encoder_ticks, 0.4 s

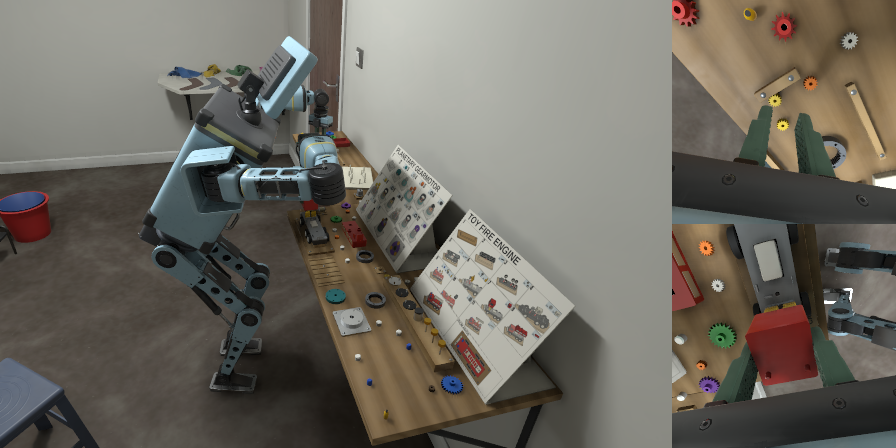R joints 130 22 -88 128 -81 89 2, 333 -46 114, 0 0 -100, -97 -25 0, 49. L joints 123 97 -89 88 90 -92 -129, 363 660 74, 0 -1 -100, 86 -51 1, 24. Torso joints 341. Base. Camera 375 -1481 871, 3 86 -51, 100 -2 4
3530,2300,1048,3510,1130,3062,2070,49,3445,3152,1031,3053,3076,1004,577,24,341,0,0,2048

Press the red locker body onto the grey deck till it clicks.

3528,2300,1047,3510,1129,3061,2070,40,3431,3092,1017,2798,3075,1031,434,25,341,0,0,2048
